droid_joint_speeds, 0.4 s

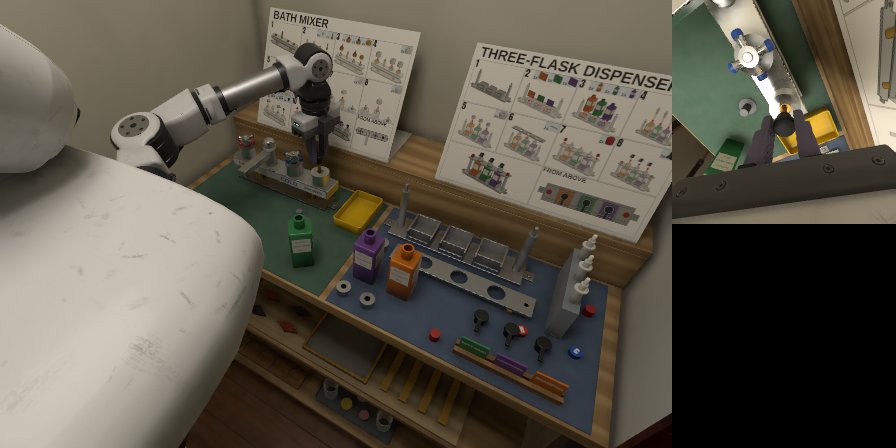R joints -49 101 82 85 79 99 74, 799 50 150, 0 0 -100, 93 -38 0, 24. Torso joints 604. Camera 97 -315 676, 66 30 -69, 40 -91 -1

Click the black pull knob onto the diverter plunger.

[-0.01, -0.03, 0.03, 0.02, 0.02, -0.03, -0.01, 0.88, 0.000]
